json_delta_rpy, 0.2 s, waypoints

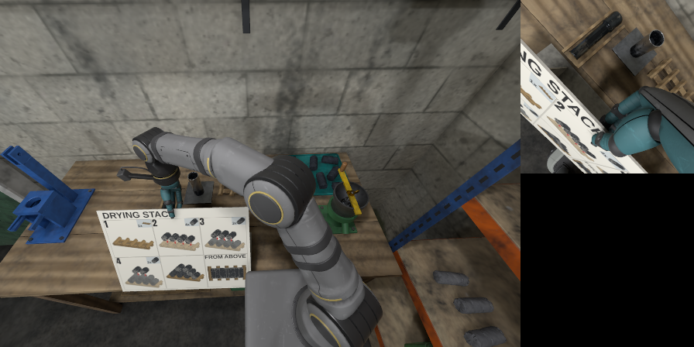R 311 385 250, -69 0 -73, 73 0 -69, 0, tips 13 33 104, 18 46 106, 4 46 105. Base. Head -3 50. Camera 17 156 761, 64 -3 -77, -5 -100 0

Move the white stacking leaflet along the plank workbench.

{"arm": {"position": {"x": 0.0, "y": 0.0, "z": 0.1}, "rotation": {"roll": 0.0, "pitch": 0.2, "yaw": 0.0}, "grip": 1.00, "thumb": {"thumb_x": 0.0, "thumb_y": -60.0, "thumb_z": -11.0}, "index": {"index_x": 2.0, "index_y": 61.0, "index_z": -13.0}, "middle": {"middle_x": 0.0, "middle_y": 60.0, "middle_z": -10.0}}, "base": {"forward": 0.2, "left": 0.2, "turn_left": 0.0}, "head": {"pan": 0.1, "tilt": 0.0}}
